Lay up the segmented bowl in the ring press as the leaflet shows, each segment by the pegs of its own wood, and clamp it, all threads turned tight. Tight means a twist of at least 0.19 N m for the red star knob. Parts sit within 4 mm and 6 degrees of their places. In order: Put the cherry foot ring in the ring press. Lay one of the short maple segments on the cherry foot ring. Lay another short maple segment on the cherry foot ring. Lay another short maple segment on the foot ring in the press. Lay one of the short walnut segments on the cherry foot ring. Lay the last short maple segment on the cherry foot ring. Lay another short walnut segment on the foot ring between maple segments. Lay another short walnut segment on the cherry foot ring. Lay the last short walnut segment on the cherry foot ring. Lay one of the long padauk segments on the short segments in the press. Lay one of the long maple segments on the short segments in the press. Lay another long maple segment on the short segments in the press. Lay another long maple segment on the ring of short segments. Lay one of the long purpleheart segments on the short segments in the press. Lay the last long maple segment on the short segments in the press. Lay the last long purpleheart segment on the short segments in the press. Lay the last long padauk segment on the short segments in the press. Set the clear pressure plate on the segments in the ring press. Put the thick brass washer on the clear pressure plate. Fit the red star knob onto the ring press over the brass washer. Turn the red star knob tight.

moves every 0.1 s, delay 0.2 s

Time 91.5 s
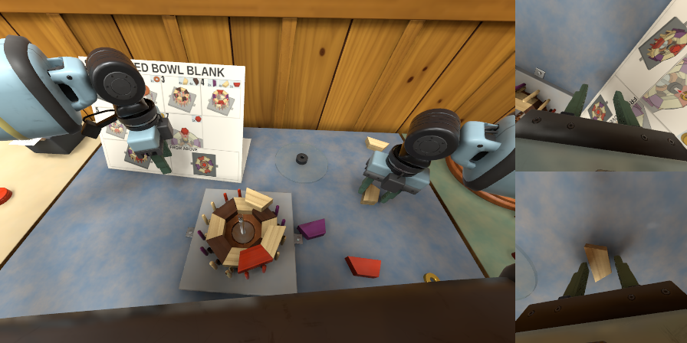C553 R578611313501600501587500451047e636549262 L441592325499600501474499597047e384532274 E496553

R500500500500500500460
R500500500500500500460
R500500500500500500466
hold
hold
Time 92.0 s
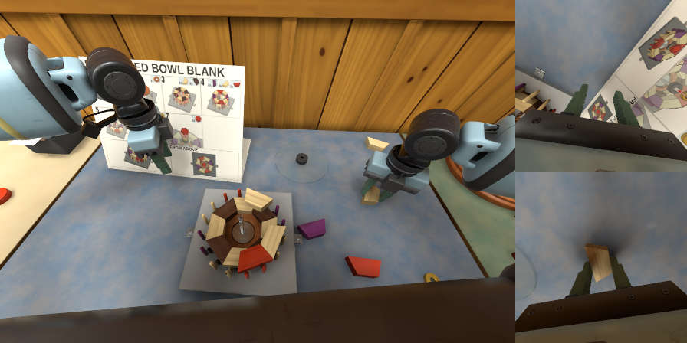C553 R578611313501600501587500451033e636549262 L441592325499600501474499597047e384532274 E496553

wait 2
R499489499
R495478498500498500500
R482471492500491500500
R468470485499484500500e491490516
R457471481499479500500e485489524
R450473478499475500500
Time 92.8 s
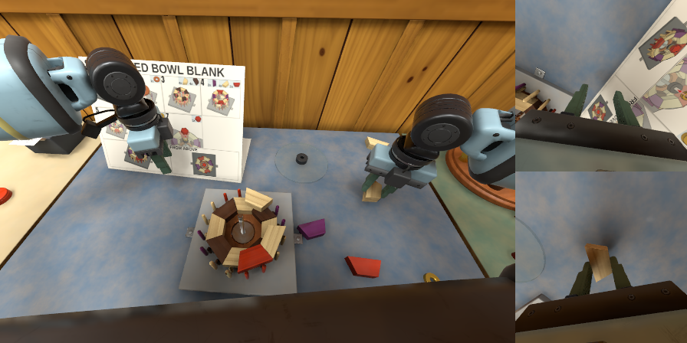C553 R572602310501600501591500459033e635548264 L441592325499600501474499597047e384532274 E496553

R446475476500473500500
R446477475500473500500
R446480474499473500500e460490538
R445482475499473500500e452489538
R444484475500472500500e446490536
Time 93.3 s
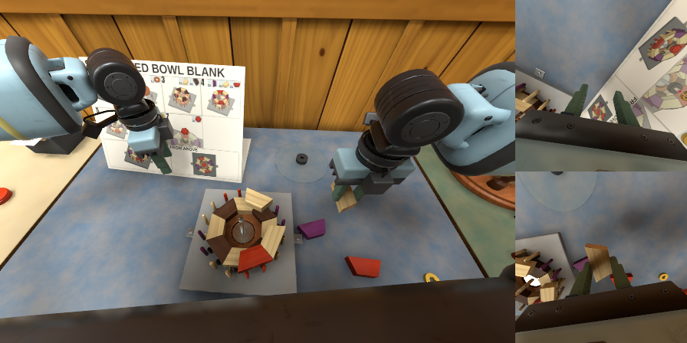C553 R545588298501600501600499507033e622543281 L441592325499600501474499597047e384532274 E496553

R443486474500472500500e441488532
R443488474499472500500e438488527
R443491474499472501500
R443496474499472501500
R443500475500472501500
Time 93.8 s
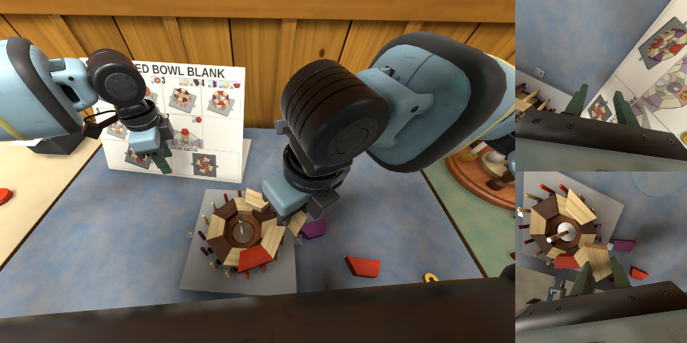C553 R514580283502600501582498557033e591536299 L441592325499600501474499597047e385532274 E496553

R448511477500474500500
R455520479500478500500e450508500
R472523487500486501500
R488522495500493501500
R497514499
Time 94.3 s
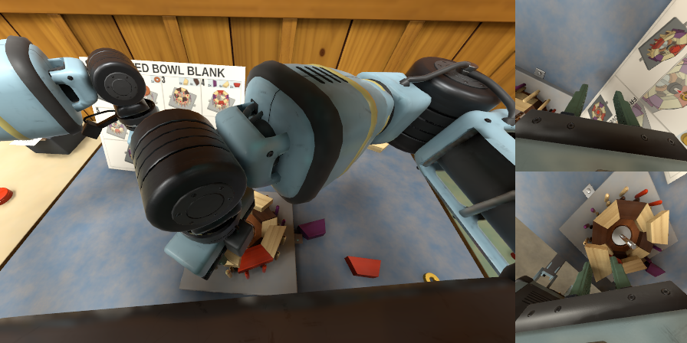C553 R486585271502600501547498588033e556538303 L441592325499600501474499597047e385532274 E496553

hold
hold
hold
R500505503500500501500
R500510505
R501514503500501501500
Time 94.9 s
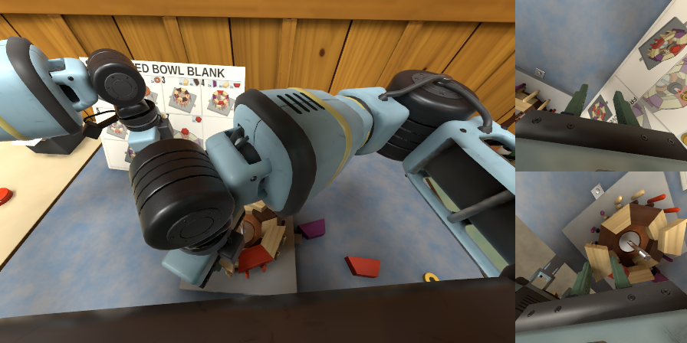C553 R484590270501600501544499590033e553541303 L441592325499600501474499597047e385532274 E496553

R501515501
R501512500
R501508499
R501505498
R501503499500500500510
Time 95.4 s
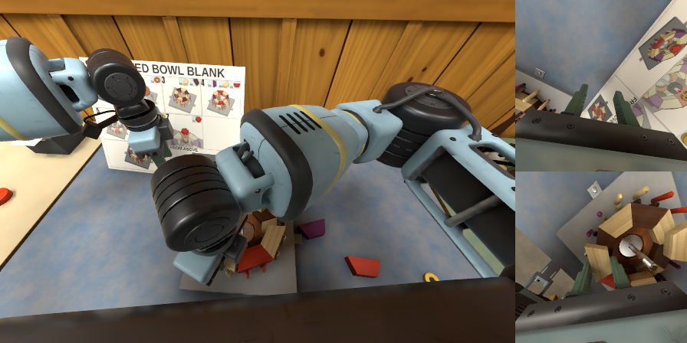C553 R484597271499600501545499589033e555545303 L441592325499600501474499597047e384532274 E496553

hold
hold
R500500500
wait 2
R500488500
R501475501500501500504
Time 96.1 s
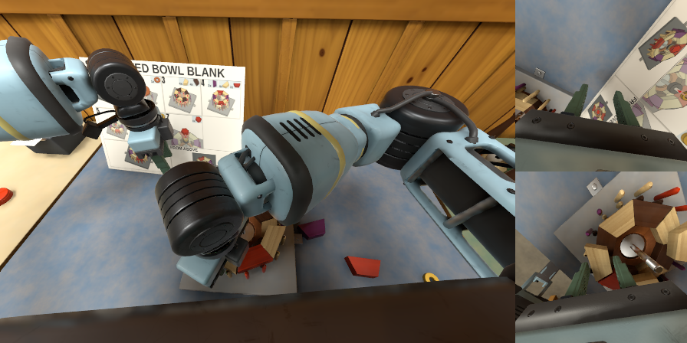C553 R485598271499600501545499589043e555546303 L441592325499600501474499597047e384532274 E496553

R509468507500507500500
R519467515500515500500 L502500499
R533473526500526500500 L511500496
R544484534499534499500e555490498 L523500491500500499500
R549493538499538500500e560494493 L538499485500501497500
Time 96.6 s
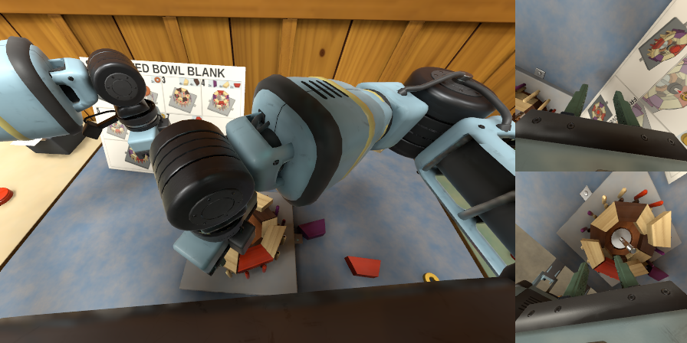C553 R489586274499600501555499584047e560540304 L442592325499600501474499597047e385532274 E496553

R549499539500540500500e560500489 L548498481501501497500
R549503539500540499500e556501485 L554498478501500497500e524495517
R550505540500540499500 L557498477501500496500e529495518
R549507539500539500500 L558498477501500496500e533496519
R549509539500539500500 L558500477500500496500e536498519
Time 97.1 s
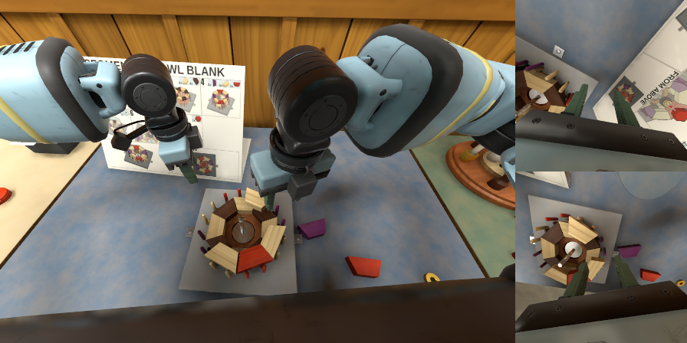C553 R515581294500600501596500527047e591537299 L463591316503600502474499597047e393531280 E496553

R549510539500539499500 L558500477500501496500
R549512538500539499500 L557501477501501496500
R549512539501539500500 L556502477501500496500
R549512539501539500500 L557504477501500496500e548503511
R548513539500538500500 L557507477501500496500e550502508
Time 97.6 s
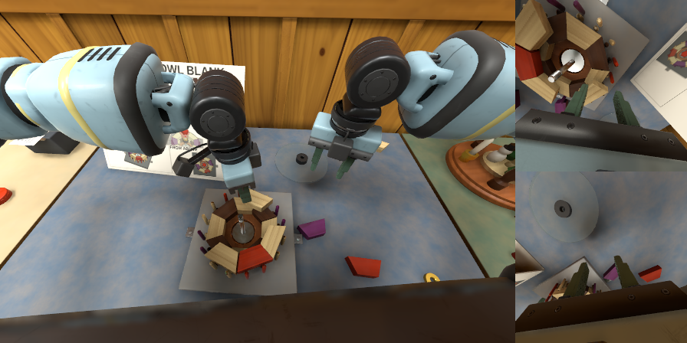C553 R542586316500600500588500453047e613540288 L495591304510599504475499597047e414530290 E496553

R548514539500538500500 L556510477501501496500e551505505
R548514538501538499500 L551515480e547509502
R548514538501538499500 L544519483500500497500e541513500
R548515539500539500500 L529521488
R547517538500539500500 L513520494
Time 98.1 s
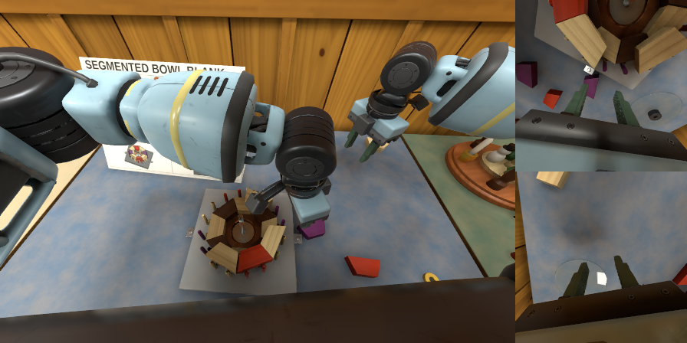C553 R569594337500600500534500406047e621544281 L525597292515599505476499597047e441533294 E496553

R544513538501536500500 L505510499501500499500
R540513534501532500500
R531510526501525500500e488500511
R520507518501517499500
R509502509501509499500
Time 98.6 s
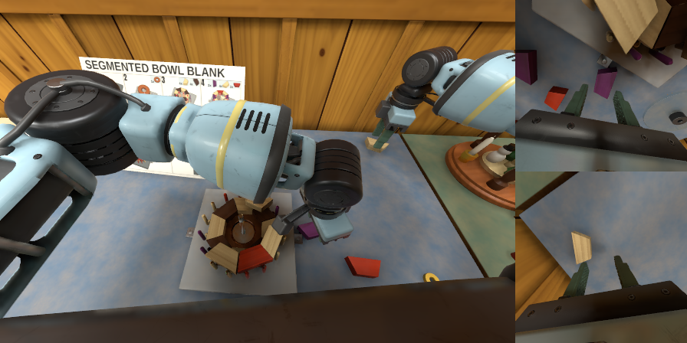C553 R595602357500600500464500407047e618547284 L534604289518598506475499597047e449538294 E496553

R502500503
hold
hold
hold
hold
hold
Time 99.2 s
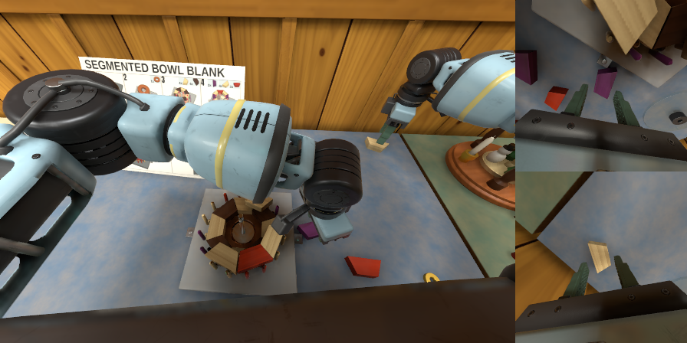C553 R600603362500600501449501414047e616547286 L534604289518598506475499597047e449538294 E496553

L499501501
hold
L500500500
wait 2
L499509500
L499518501500499500500
L499519501
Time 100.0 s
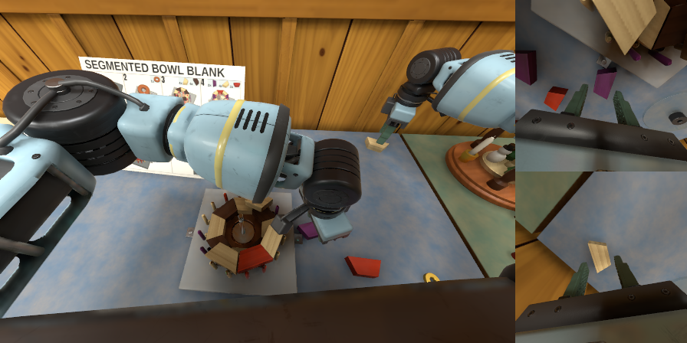C553 R600603362500600501449501414047e616547286 L534604289518598506475499597047e449538294 E496553

L500514500
L500508499
hold
hold
L500499500500500500460
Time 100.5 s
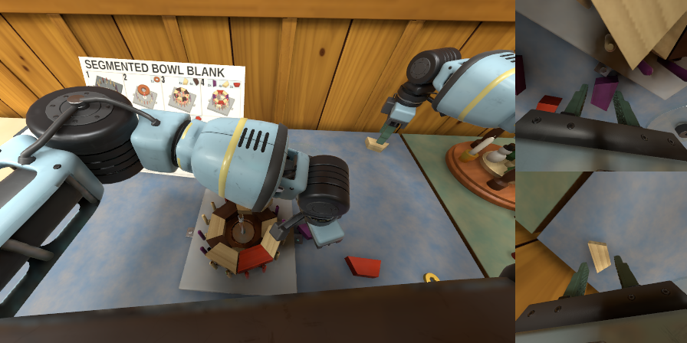C553 R600603362500600501449501414047e616547286 L533612289518598506475499597047e449542294 E496553

L500500500500500500460
L500500500500500500460
L500500500500500500466
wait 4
L500489500e499490500
L498476500500498500500
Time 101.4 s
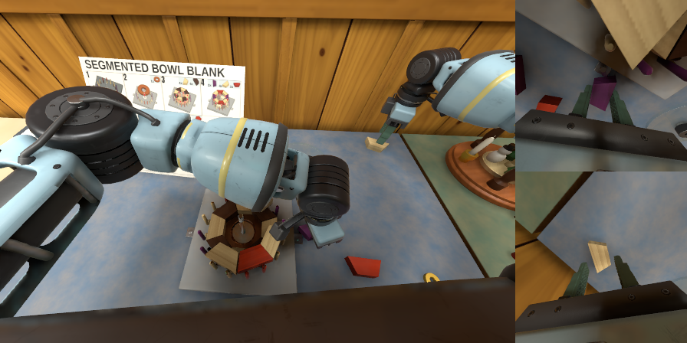C553 R600603362500600501449501414047e616547286 L533612289518598506475499597033e449542294 E496553

L490462499500492500500
L480454498500484500500
Re500501500 L468454496500474500500e472466498
L458458495500466500500e465465495
L452465494500461500500e463468492
